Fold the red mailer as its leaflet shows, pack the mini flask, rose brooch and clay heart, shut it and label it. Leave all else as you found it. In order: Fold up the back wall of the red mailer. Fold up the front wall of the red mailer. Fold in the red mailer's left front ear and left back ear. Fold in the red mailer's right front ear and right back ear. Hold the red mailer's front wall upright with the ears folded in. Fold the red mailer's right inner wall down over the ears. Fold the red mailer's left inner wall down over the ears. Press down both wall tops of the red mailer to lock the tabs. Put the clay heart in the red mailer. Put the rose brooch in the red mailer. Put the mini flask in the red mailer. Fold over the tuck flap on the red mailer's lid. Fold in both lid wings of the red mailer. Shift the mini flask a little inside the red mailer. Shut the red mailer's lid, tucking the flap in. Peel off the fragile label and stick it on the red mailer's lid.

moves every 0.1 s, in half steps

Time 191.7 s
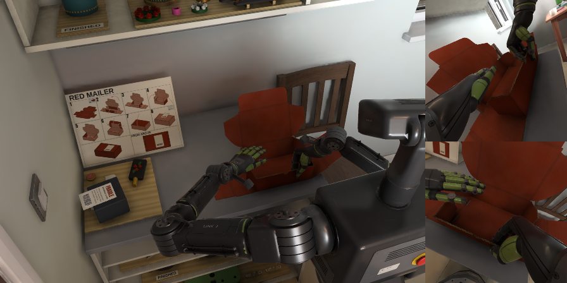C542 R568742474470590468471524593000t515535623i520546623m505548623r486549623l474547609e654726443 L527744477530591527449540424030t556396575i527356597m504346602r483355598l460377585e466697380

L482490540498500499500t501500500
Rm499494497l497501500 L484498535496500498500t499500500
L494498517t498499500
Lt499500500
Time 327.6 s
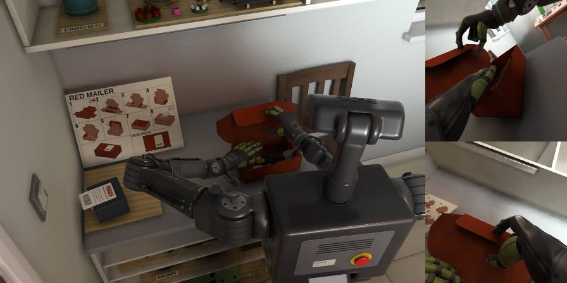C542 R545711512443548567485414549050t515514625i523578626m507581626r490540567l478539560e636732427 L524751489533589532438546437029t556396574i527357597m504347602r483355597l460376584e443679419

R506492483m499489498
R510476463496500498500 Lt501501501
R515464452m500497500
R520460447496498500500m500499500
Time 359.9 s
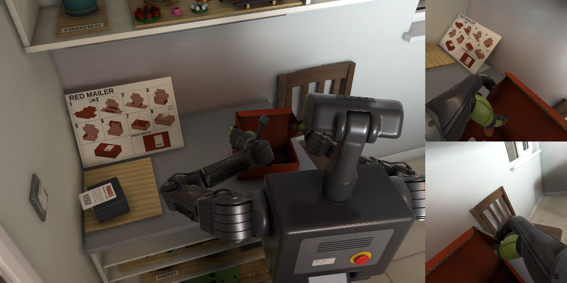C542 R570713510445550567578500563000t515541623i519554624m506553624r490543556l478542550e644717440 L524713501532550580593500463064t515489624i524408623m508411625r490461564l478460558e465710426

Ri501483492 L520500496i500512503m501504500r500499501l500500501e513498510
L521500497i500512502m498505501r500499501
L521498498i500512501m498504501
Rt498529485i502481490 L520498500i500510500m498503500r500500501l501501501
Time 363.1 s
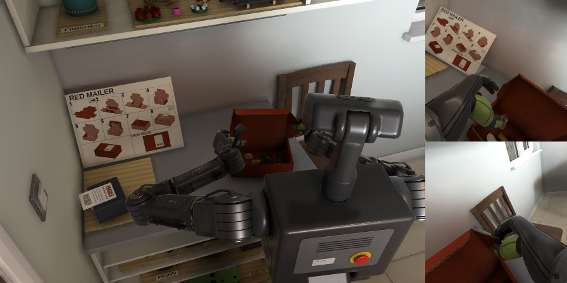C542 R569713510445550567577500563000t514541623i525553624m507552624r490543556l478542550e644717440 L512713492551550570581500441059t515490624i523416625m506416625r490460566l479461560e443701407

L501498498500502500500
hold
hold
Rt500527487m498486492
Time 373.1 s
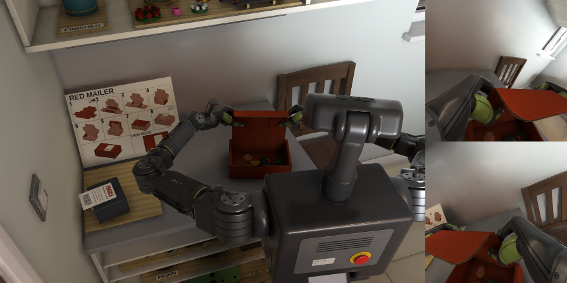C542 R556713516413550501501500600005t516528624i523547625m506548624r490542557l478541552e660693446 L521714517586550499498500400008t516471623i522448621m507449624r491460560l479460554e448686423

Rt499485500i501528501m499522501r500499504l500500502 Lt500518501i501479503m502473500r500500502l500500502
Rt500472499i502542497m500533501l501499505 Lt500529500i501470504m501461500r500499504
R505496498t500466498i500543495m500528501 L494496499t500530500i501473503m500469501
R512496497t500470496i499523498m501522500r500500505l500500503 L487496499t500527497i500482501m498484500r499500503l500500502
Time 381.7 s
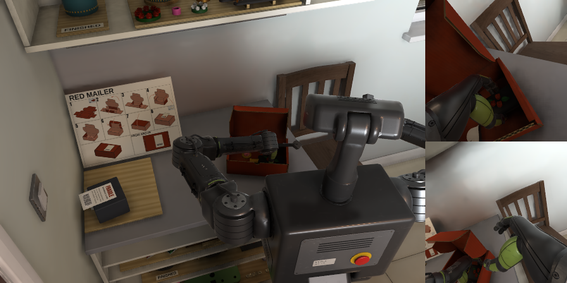C542 R593699501415550516519500598070t515504624i524589625m506589625r490540566l479539560e686680419 L549749499505600502489503401051t515487624i524421625m507421625r490460559l479460553e473683443

Lr500499498l500499498
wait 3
L496490498r499499499l500499499
L494484499
L491484500
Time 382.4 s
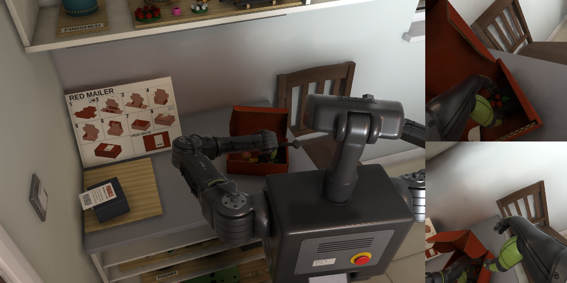C542 R593699502415550516519500598070t515504624i524589625m506589625r490540566l479539560e686680419 L548748499505600502489503401051t515487624i524421626m507421625r490459556l478459551e473683443

L487490500t502470493r500498499
L484494501
L486498502
L491504500
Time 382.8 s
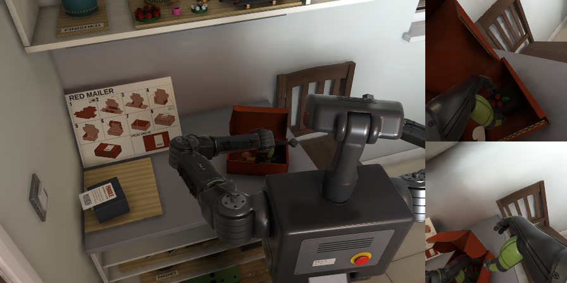C542 R592699501415550516519500598070t515504624i524589625m506589625r490540566l479539560e686680418 L545747499505600502489503401051t515487624i524421626m507421625r490457556l478458550e471682442

R499498497 L496508498
hold
hold
hold
L499498497t501484498i499508499m500508498
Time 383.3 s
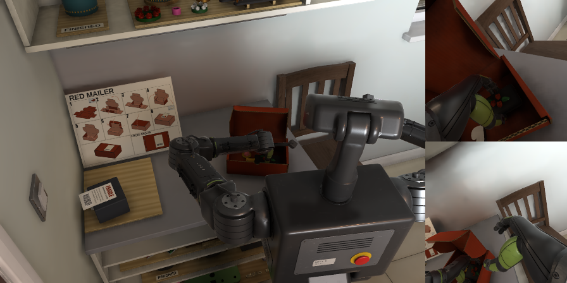C542 R593699501415550516519500598070t515504624i524589625m506589625r490540566l479539560e686680418 L545748499505600502489503401051t515487624i524421626m507421625r490457556l478458550e471683442

Lt500500501i500501500m500501500
Lt500502500i500498500m500498500
Lt500503500i500495500m500496500
Lt500507499i500491500m500491500r500501502l500501501
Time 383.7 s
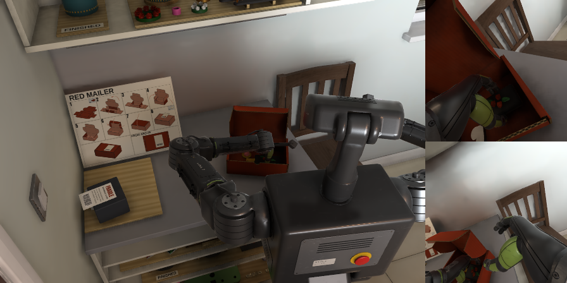C542 R593699501415550516519500598070t515504624i524589625m506589625r490540566l479539560e686680418 L545748499505600502489503401058t514491624i524418626m507418625r490457556l478458550e471683442

Li500493500m500493500r500503503l500501503
Lt501503500i500497500m499496500r500502506l501502506
Lt501499500r500501504l501501504
Lr500500503
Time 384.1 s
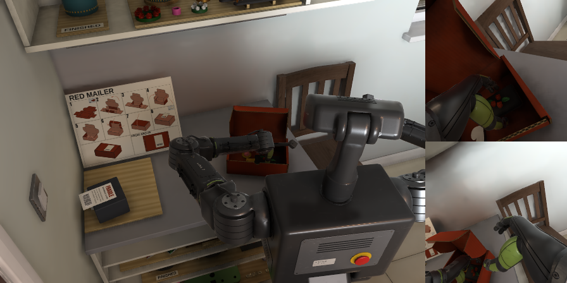C542 R593699501415550516519500598070t515504624i524589625m506589625r490540566l479539560e686680418 L545748499505600502489503401067t515494624i524413626m506412625r490459561l479460556e471683442

Lr500500502l500500502
Lr500500502
Lr500500502
Lr500500502l500500502
Lr500500502
Lr500500502
Ll501500501
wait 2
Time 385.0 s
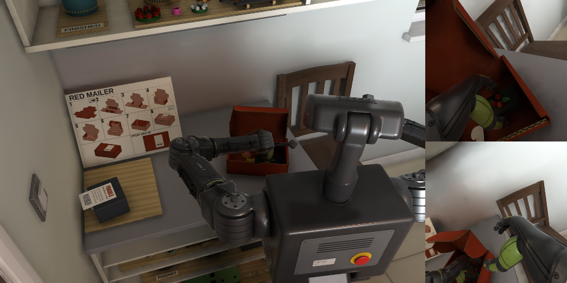C542 R593699501415550516519500598070t515504624i524589625m506589625r490540566l479539560e686680418 L545748499505600502489503401067t515494624i524413626m506412625r490459566l479461559e471683442

Rt500505500i500497500m500498500 L498480499
Rt500516500i499491501m500493500r500500498l500500498 L498460499e498472504
Rt500506500i500496500m500497500r500500499l500500499 L498450495504500500500
Rt501517499i499490500m500491499r500500498l500500498 L497446492510500498500
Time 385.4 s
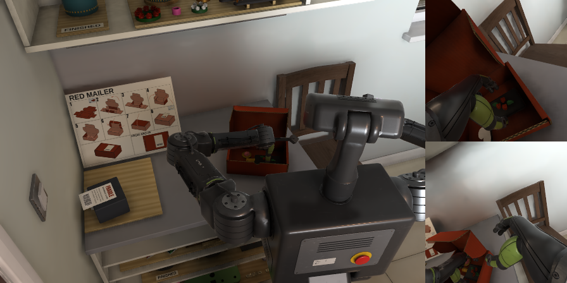C542 R593699501415550516519500598055t515514624i523583625m506585625r490540565l479539559e686680418 L545740499506600505489505401067t515494624i524413626m506412625r490459566l479461559e470679442

Rt500495500i500501500m501500500r500500501l500500501 L493440486514500498500
Rm500501500 L490436478516500499500
L481440460514500498500
R497494497502500496500 L467448447512502499500e454478470
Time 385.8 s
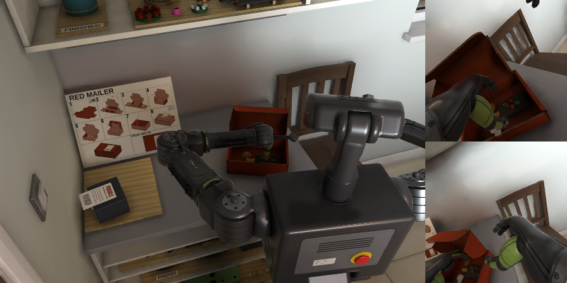C542 R593699501415550516519500598058t515510624i523584626m506584625r490540566l479539559e686680418 L543729495507599515489515402067t515494624i524413626m506412625r490459566l479461559e463675439

R495478497509502484500 L446456449509508500500e433470454
R491462500519504473500 L427462458504516500500
R489454499524504467500 L410474470499524502500
R487446500527502464500e488482525 L400474483499528502500
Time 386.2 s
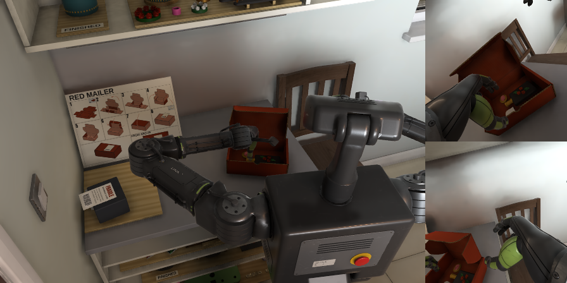C542 R592691502427563526519482596060t515509624i523584626m506585625r490540566l479539559e685679422 L525720486509598518475519405067t515494624i524413626m506412625r490459566l479461559e447669425

R487450500526502463500 L398482486497528503500
R483454503523504464500 L399482489497528501500
R466462511518504466500 L405488491502526501500
R449468520513506466500 L408488495504526502500
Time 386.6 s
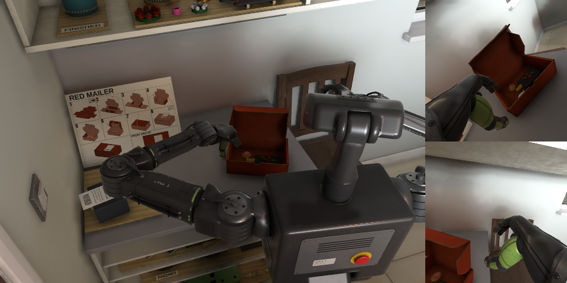C542 R586683505447575539513462592060t515509624i523584626m506585625r490540566l479539559e679677431 L504717484512598516456519412067t515494624i524413626m506412625r490459566l479461559e433666404

R436482530504506473500 L412494499506526501500
R429494534495506482500 L415498503509524500500
R428500533491506485500 L426498503509520500500
R428500533491506485500e409478564 L440496501507518499500
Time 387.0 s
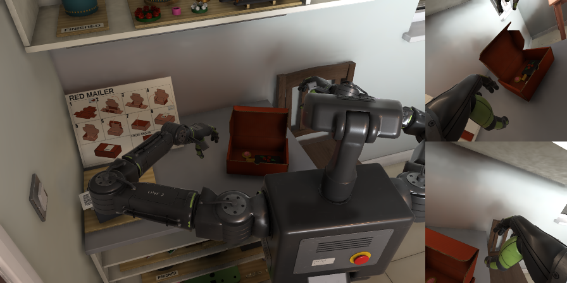C542 R571682512461584537512464593060t515509624i523584626m506585625r490540566l479539559e661675449 L486716485515597519443525422067t515494624i524413626m506412625r490459566l479461559e429667392

R428500533491508485500e411472556 L466498498504512500500
R432498533493508486500 Le502500496
R438500529492506488500
R451496526493504490500
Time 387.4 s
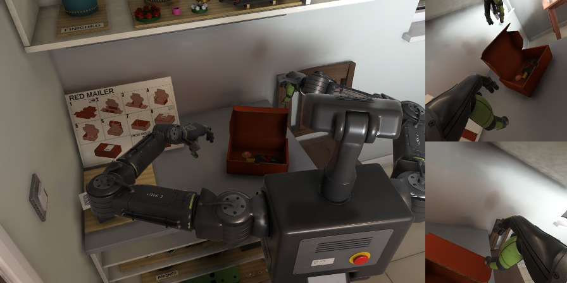C542 R556683519472590534512469594060t515509624i523584626m506585625r490540566l479539559e642668460 L483716485516597520440526424067t515494624i524413626m506412625r490459566l479461559e429667390

R474502512496502494500
R495498502
R503498497
hold
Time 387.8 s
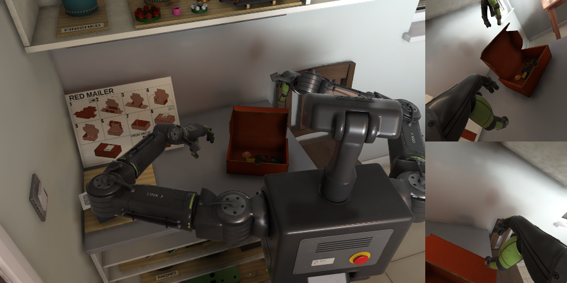C542 R554683521474591533512469594060t515509624i523584626m506585625r490540566l479539559e637668461 L483716485516597520440526424067t515494624i524413626m506412625r490459566l479461559e429667390

hold
hold
L503498499
L504500500
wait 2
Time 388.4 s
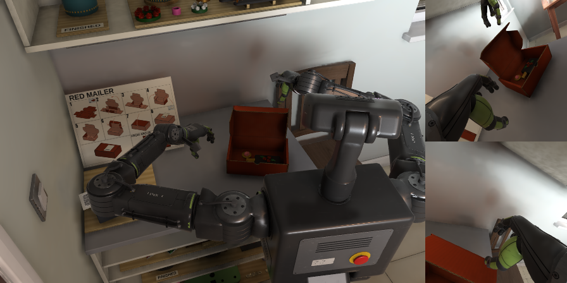C542 R554683521474591533512469594060t515509624i523584626m506585625r490540566l479539559e636668461 L484717485516597520440526424067t515494624i524413626m506412625r490459566l479461559e429667390

hold
R487508499499502497500 Lt500493500i500504500m500505500
R473520496500502496500
R465528495500500496500 Li500504500m500505500
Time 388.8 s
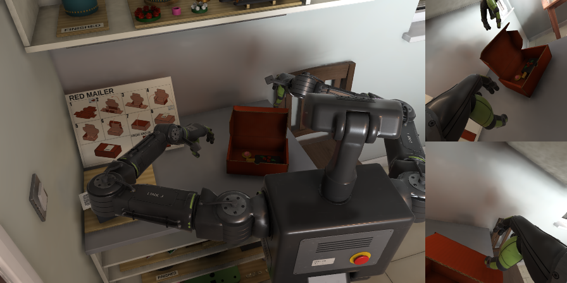C542 R550686520476591533512469594060t515509624i523584626m506585625r490540566l479539559e633668462 L484717485516597520440526424057t515489624i524416626m506416625r490459566l479461559e429667390

R468526494500502496500 Lt500495500i500504500m500505500
R477524483497502497500 Lt500496500i500505500m500505500
R487522470496500498500 L503496497t500496500i500505500m500505500
R493522462496500500500 Lt500496500i500505500m500505500
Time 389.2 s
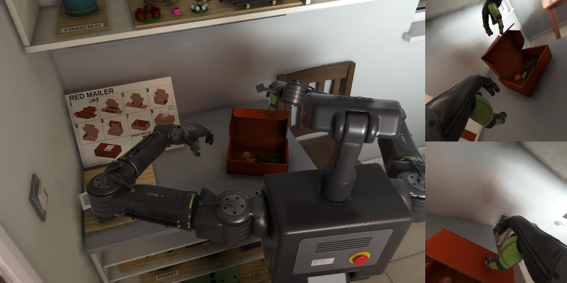C542 R545692516478592531512471595059t515510624i523584626m506585625r490540566l479539559e628671463 L484717485516597520440526424047t515484624i524421626m506422625r490459566l479461559e429667390

R496520461493500501500 Li500506500m500505500
R496522461493500501500 Lt500497500i500506500m500505500
R497522463491500500500 Lt499497500i500506500m500505500
R499524464489500499500 Lt499497500i500506500m500505500
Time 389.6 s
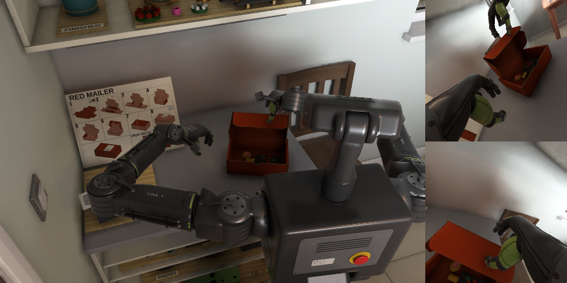C542 R544697508478594525513477597059t515510624i523584626m506585625r490540566l479539559e627674463 L483717485516597520440526424037t515481624i524429626m506428625r490459566l479461559e429667390

R499524464488500501500t499498500e503508499 Lt500497500i500506500m500505500
R499526464488500503500 Lt500496500i500506500m500505500
R498526466488500501500 Li500507500m500505500
R497530468488500501500 Lt500496500i500507499m500505500
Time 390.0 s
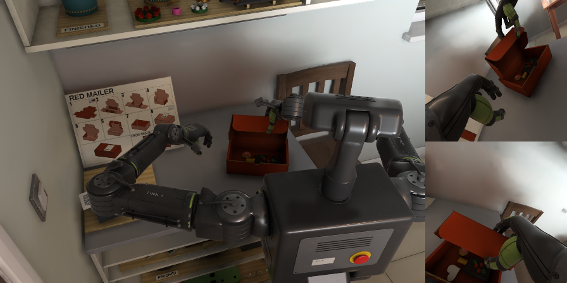C542 R543703500476596517513486598061t515509624i523585626m506585625r490540566l479539559e627676463 L484717485516597520440525424026t515477624i524437626m506434625r490459566l479461559e429667390

R498532471488500501500m501499501 Lt500496500i500507499m500505500
R499534473488500503500 Lt500496500i500506500m500505500
R499534473486500502500m500498501 Lt500496500m500505500
R501538474487500500500m500498500 Lt500496500i499505500m500505500
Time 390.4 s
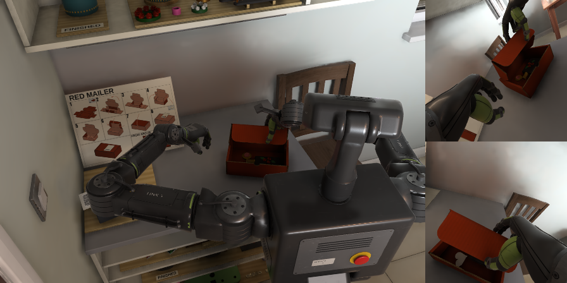C542 R542710493475597508513495599062t515508624i523585626m507585626r490540565l479539559e627680462 L484717485516597520440526424015t515472624i524443626m506441625r490459566l479461559e429667390

R498540479488500501500m500497500 Lt500496500i499506500m500505500
R500524487t500501501 Lt500495500i500506500m500505500
Rt500502501m500498500 Lt500495500m500505500
R502500496497500501500m499498499 Lt500495500m500505500
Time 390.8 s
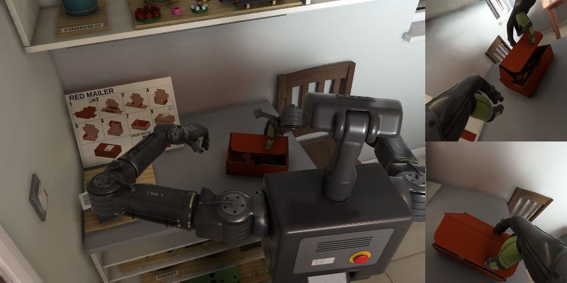C542 R542714491475597504513499599062t515508625i523584626m507585626r490540566l479539559e627683462 L484717485516597520440525424004t515467624i524449626m506447626r490459566l479461559e429667390

Rt500504500i500499500m499497499 Lt500495500
R503500499t501507499i500497500m499495499r500500498l500500499 Lt500495500
Rr500500497l500500498 Lt500495500
Rl501500497 Lt500495500
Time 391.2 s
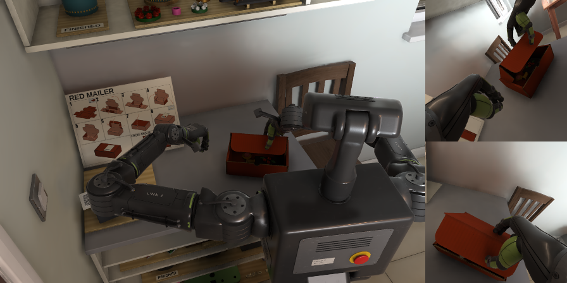C542 R542714491475597503513500599057t515512624i523582626m507585625r490540564l478539558e627683462 L483717485516597520440526424000t515461624i524450626m506449626r490459566l479461559e429667390

Rr500501498 Lt500495500
Rr500501498l500501498 L503496497t500496499i499502499m500502499
R503500499500500500500r500501497l500501498 Lt501486494i497507497m500507496r500500498l500500499
Rt500502500m500496500l500501498 Lt502484493i497508496m500508495r500500497l500500497
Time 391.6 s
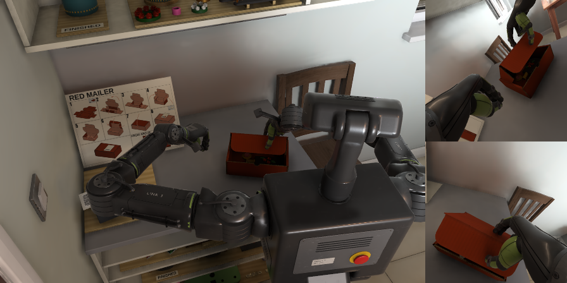C542 R542714491475597503513500599056t516512624i523582626m506585625r490541561l479540555e627684462 L484717485516597520440526424000t515458624i523450625m506451625r490459565l479461559e429667390

Rt499500500i500501500m500497500 Lt501491497i499505498m500504498l501500497
Rt500499500 Lt500498500i500502500m500501500r500500497
R503502495504500500500t500503500i500499500m500496500r500500501l500500501e497498501 Lt500499499m499500500r500500497l501499498
R501508489514502498500e497500501 Li500502499l500500498
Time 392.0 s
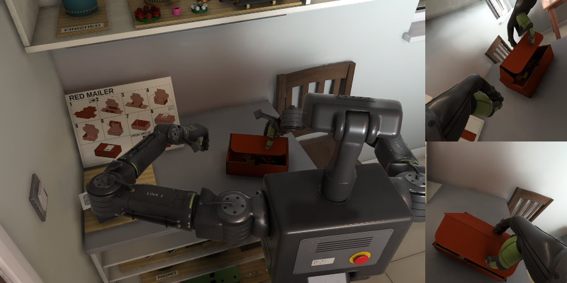C542 R542715491475597506513497599057t516511624i523582626m507584625r490541561l479540555e627683462 L484717485516597520440526424000t515459624i524450626m506450625r490460561l479460555e429667390

R500514485523504497500r500500502e491506500 Lr500499498l500499498
R500516485528502497500t500507500i500496500m499493500l500499501e487510499 L503496499l500500499
R500518487528502496500m499493499e489512499 Lt500497500m500502500r500499500
R499518488528500496500m499493499e489510499 Li499502500l500500501
